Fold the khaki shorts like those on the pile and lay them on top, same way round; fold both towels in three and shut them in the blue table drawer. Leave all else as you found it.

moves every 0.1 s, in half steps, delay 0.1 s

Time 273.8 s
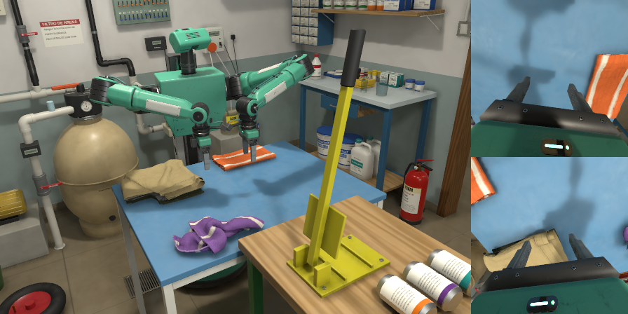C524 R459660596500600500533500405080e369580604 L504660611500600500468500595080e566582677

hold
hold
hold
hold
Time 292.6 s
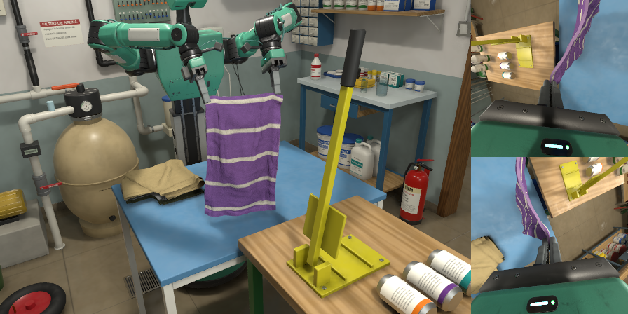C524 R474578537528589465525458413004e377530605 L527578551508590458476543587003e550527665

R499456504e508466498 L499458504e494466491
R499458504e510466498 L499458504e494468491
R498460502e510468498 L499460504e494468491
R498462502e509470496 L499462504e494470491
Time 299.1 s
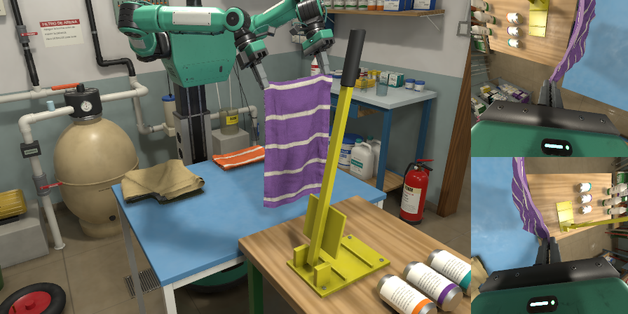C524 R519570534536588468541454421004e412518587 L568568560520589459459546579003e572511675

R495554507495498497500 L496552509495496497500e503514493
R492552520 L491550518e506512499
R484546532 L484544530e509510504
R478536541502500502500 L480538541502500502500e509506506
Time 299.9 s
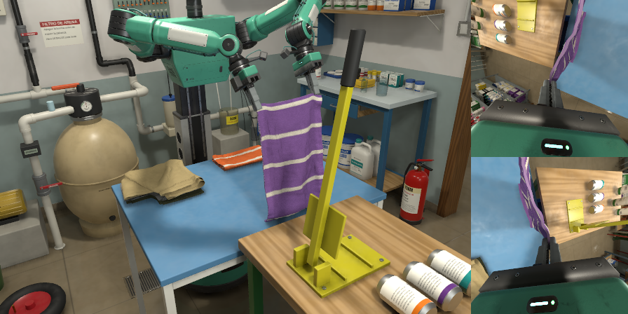C524 R512590546536588470543455421004e402522584 L561587573522590461457544579003e577512680

R470516555507500505500e484494501 L470516555507500505500
R470516555507498505500e484496501 L470516555507500505500
R470520555509500504500 L470520553507500505500
R472522553509500504500 L472522551507500505500e506498509
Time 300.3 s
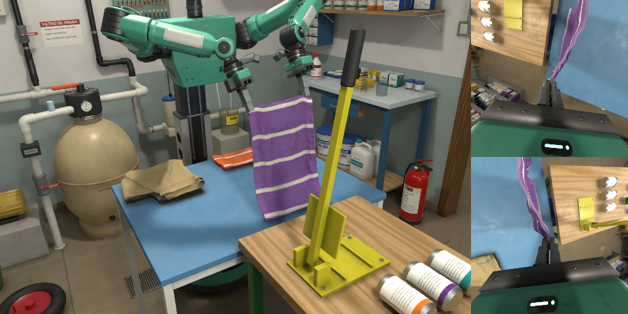C524 R506594558534591475544461419004e397520585 L555591584519592466456539581003e580511685

R474526550507500505500 L472526551509500504500e506498507
R474526550507500505500 L472526551509500504500e505502505
R474530550509500504500 L474530550509500504500
R475532550509500504500 L475532548507498505500
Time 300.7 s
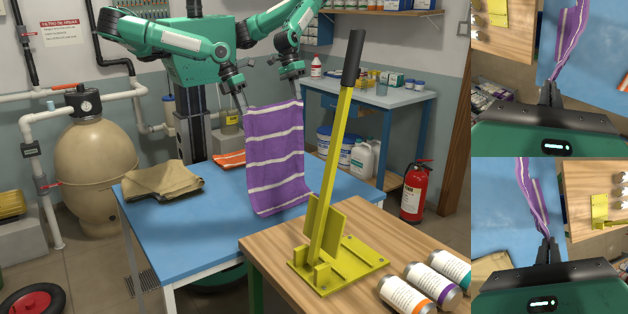C524 R500600568531593480545467417004e394521584 L549598595516594471455533583003e581510687

R475536548509500504500 L475536546509500506500
R477538546509500504500 L476538544509500506500
R478540541509500506500 L478540541509500506500e503514493
R479542539509498506500 L478542541509500504500e504520491
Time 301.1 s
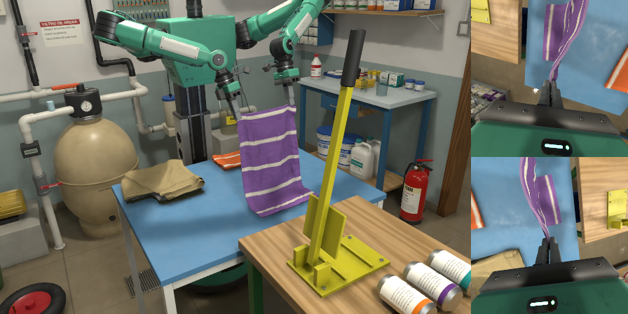C524 R495609577528595486546474415004e392524584 L544606604512597477454526585003e583513688

R478544541511498506500 L478544541511500504500e517544494
R479544539511500504500 L479546539511500506500e520550496
R481544539509500504500 L481546539509500506500
R481544537507500505500 L479544539507500505500
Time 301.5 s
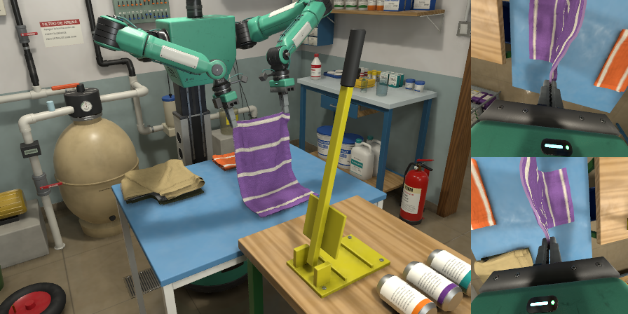C524 R492617584525597493547481414004e392527583 L540615611509598484453519586003e585519687

R479546539507500505500e511518496 L479546537507500505500
R479546537507500505500 L479546537507500505500
R481546537507500505500 L481546535507500505500
R481548535509500504500 L481548535509500504500
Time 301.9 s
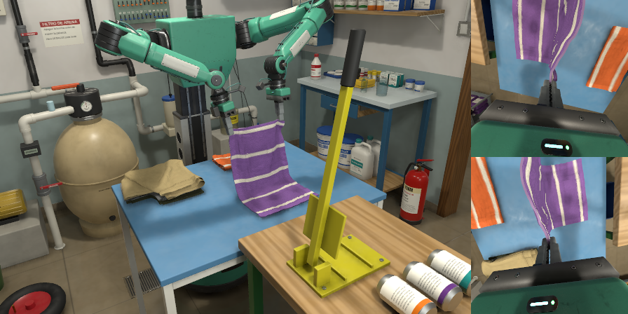C524 R487628592521598498548487413004e393531582 L536625618506599489453513587003e587524686

R484542530507500503500 L484542530507500503500
R488530523504500501500 L486532523505500503500
R493518516502500502500 L491518516e504522497
R496506509 L498506509502500500500e504516499
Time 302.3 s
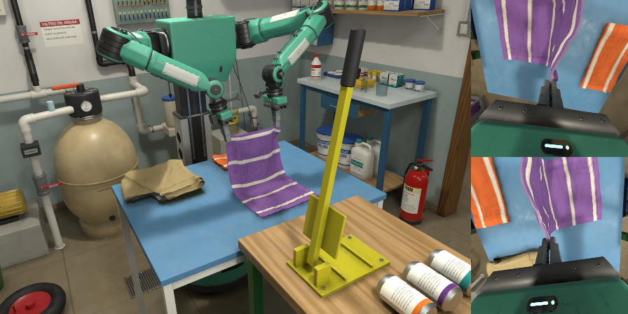C524 R484636597519598502548493413004e393537581 L533634624504600493452508588003e587530685

Le499508496
hold
L498498502
hold
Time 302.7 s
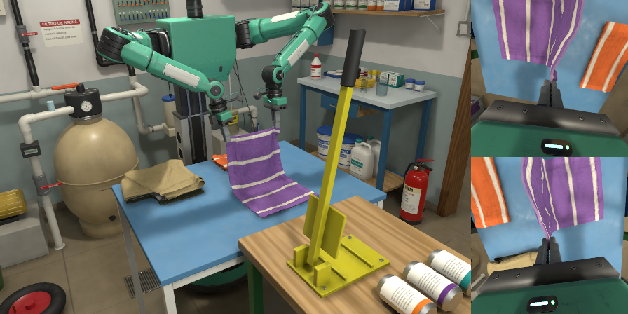C524 R484636597519598502548493413004e394537581 L533634624504600494452507588003e588531684

hold
R500498502 L500498502
hold
R500498502
hold
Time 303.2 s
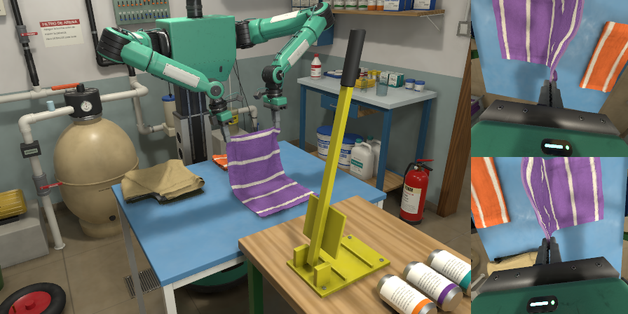C524 R485636597519598502548493413004e394537581 L533634624504600494452507588003e588531685

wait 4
R495500513498500498500 L494502511498500500500
R489502525495500497500 L488506523496500499500
R482504534493500495500 L481512537493500497500e510516508
R480508541493500495500 L478516543491500496500e515534511
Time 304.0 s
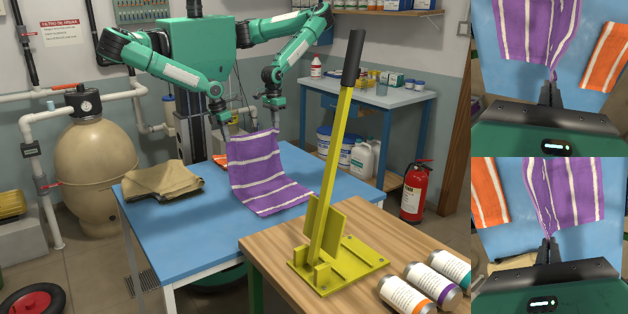C524 R483637600520598500548490413004e393536581 L532635627505600492453510587003e589532686

R479512545493500497500e504504499 L477520546e512534508
R479516547e508506498 L477522546498500498500
R478524543502500502500 L478528541
R477532539505500503500 L479534539504500501500
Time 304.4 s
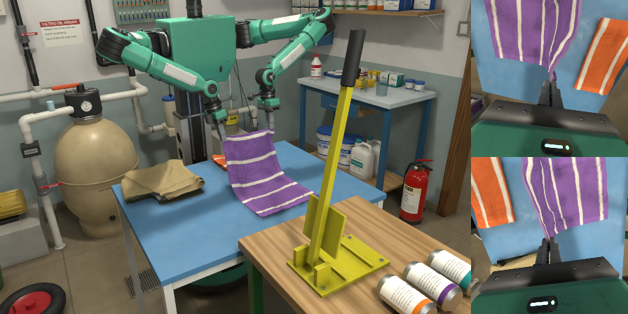C524 R479640610522597496548486413004e393538580 L527639636507599488453514587003e590538686

R480540533509500504500e499546496 L482542534509500504500
R485542528511500506500e493556495 L485544528512500508500
R490538520511500506500e495548497 L489538518511500506500
R494526511507500505500 L494526511507500505500
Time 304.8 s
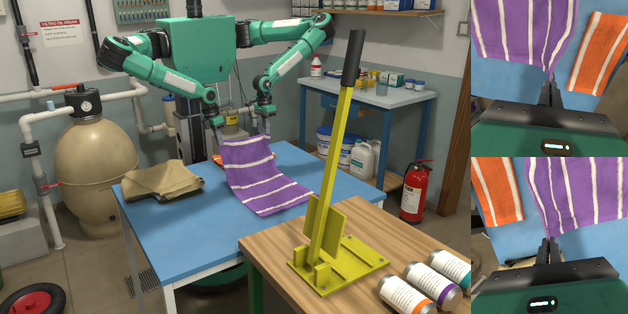C524 R475649616518598503548494412004e392548580 L524648642503600494452507588003e590544685

R497512507 L497512507
L499502504
L499498504502500500500
hold
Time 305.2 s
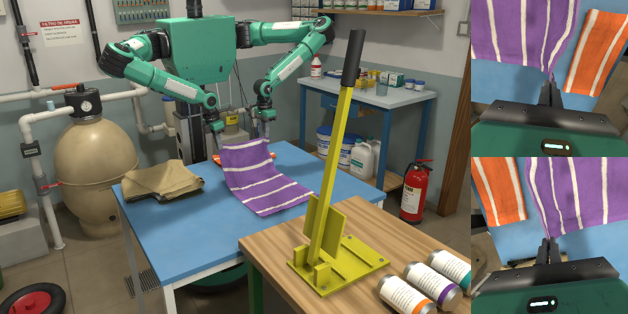C524 R475651617517598505548496412004e393549580 L524651643502600496452504588003e590545685

hold
hold
hold
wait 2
Re498504500 Le500502500
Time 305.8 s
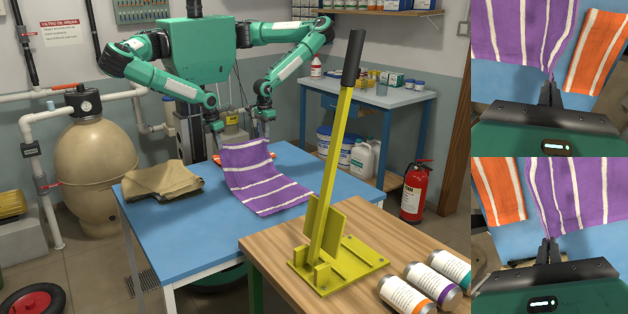C524 R475651617517598505548496412004e393549580 L523651643502600497452504588003e590545684

Re496506501 Le503506504
Re494506501 Le503506504
R498496502e494506501 L498496500e503504504
Re494508501 Le503508505
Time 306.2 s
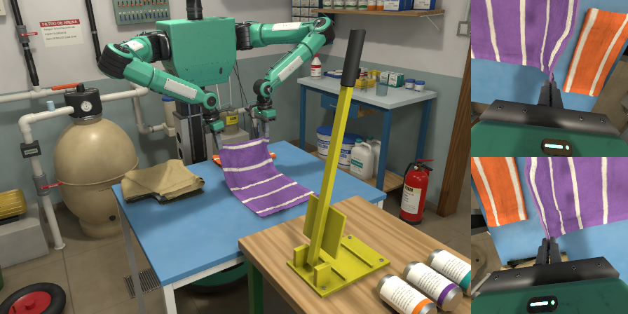C524 R475651617517598505548496412004e392551580 L524651643502600497452504588003e590546685

Re494510501 Le504512507
Re492512502 Le504512509
Re492512502 L500496502e502510510
R500496502e493514504 Le502512512
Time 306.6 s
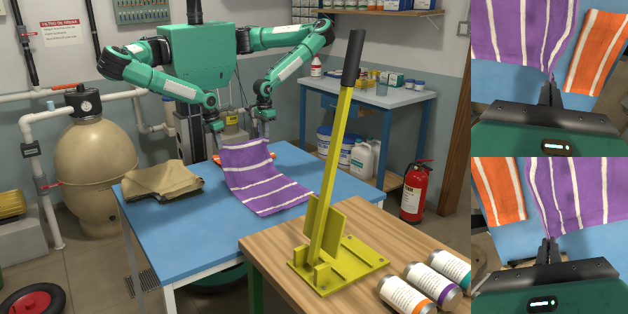C524 R475651617517598505548496412004e390553580 L523651643502600497452504588003e591549687

Re491514504 L498496502e504514509
Re491516504 Le502518512
Re491516504 Le502518512
Re489518504 Le503520514
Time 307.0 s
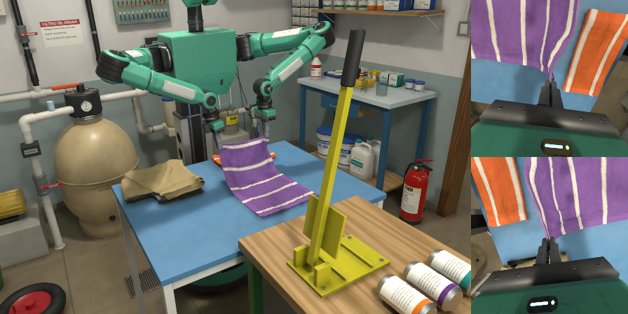C524 R475651617517598505548496412004e389555581 L523651643502600497452504588003e591551689

Re489520504 Le503518514
Re489520504 Le501518514
Re489520506 Le501520514
R498498502502500500500e489522506 Le501522514
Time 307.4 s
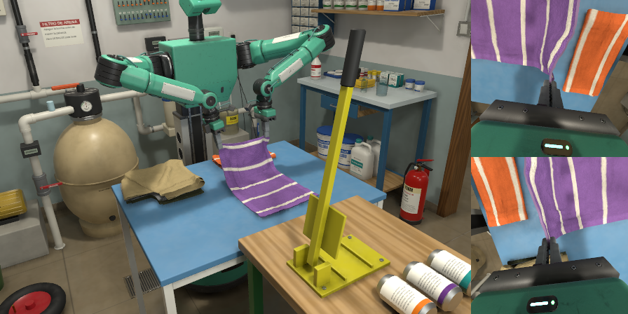C524 R475651617517598505548496412004e386560582 L523651643502600497452504588003e592556693

R500498502e489522506 Le501522514
Re491522506 Le501522514
Re491522506 Le501522514
R498500502e491524506 Le501522514
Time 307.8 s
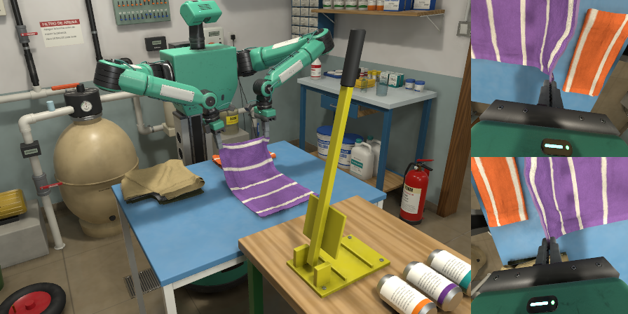C524 R475651617517598506548497412004e384563583 L523651643502600497452504588003e592559695

Re491524506 Le500522512
Re493522506 Le500522512
Re493518506 Le500520510
Re495518505 Le500518508
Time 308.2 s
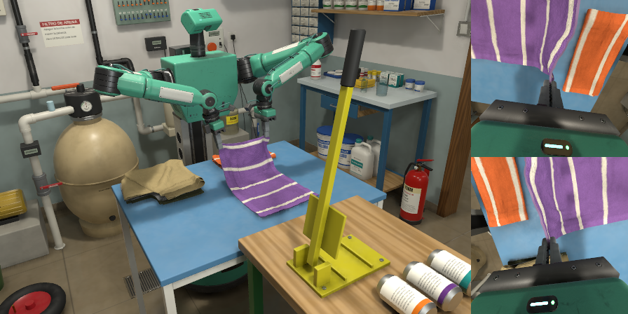C524 R475651617517598506548497412004e381568585 L523651643502600497452504588003e592563698

Re495516503 Le499516506
Re496514503 Le499514506
hold
Re498510500 Le500510502
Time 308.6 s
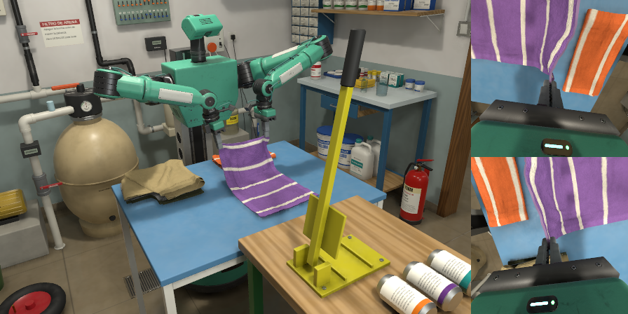C524 R475651617517598506548497412004e380571586 L523651643502600497453504588003e591567700

R500500502 L498502502
L498502502
hold
R498500502
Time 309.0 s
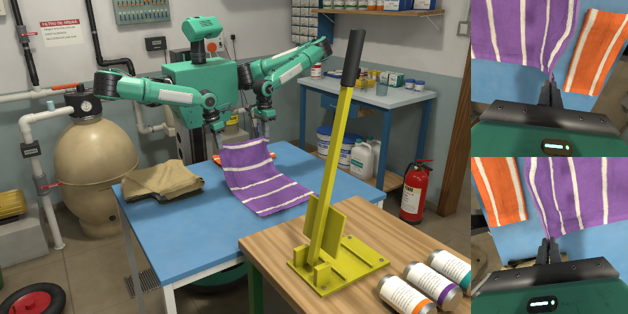C524 R475651617517598505548497412004e380572586 L523651643502600497453504588003e591567701

hold
hold
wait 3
R503506493502500502500 L505506493502500502500
R509512484505500503500 L509514484505498505500
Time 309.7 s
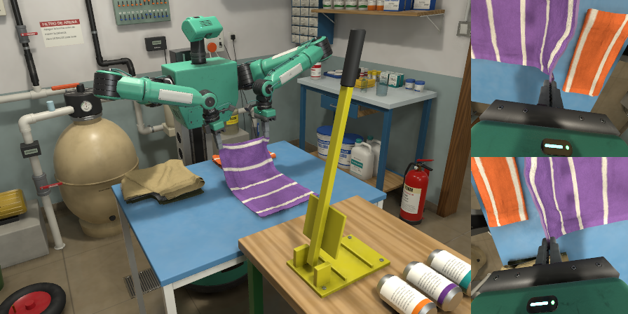C524 R475651617517598506548497412004e380572586 L523651643502600497453504588003e591567701

R515520472509500504500 L515522474509498506500
R518526466511500506500 L520526467511500506500
R517528464514500507500 L519530465512500508500
R516528466514500507500 L518528466514500509500
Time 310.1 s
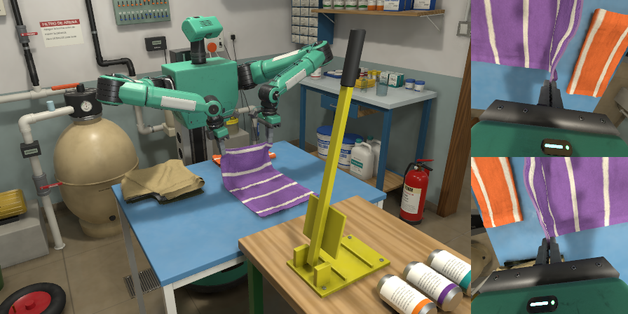C524 R478656610513598513548505412004e382576584 L527656637498600504452495588003e592572697

R516526466516500509500 L519526465518500511500
R516526466520500510500 L518526468520500510500
R517528464521500512500 L518528466521500512500e486532462
R516528466521500512500 L516528466521500512500
